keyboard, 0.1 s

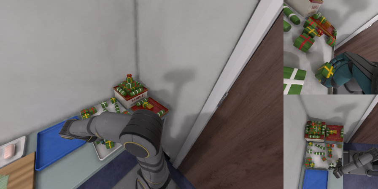R -176 515 264, 0 100 0, 94 0 33, 37, tips 12 14 104, 18 63 105, 3 64 105. Base. Camera 560, 0 59 80, 100 0 0

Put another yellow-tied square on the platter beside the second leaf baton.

> d17 r8 w15 q1 x15
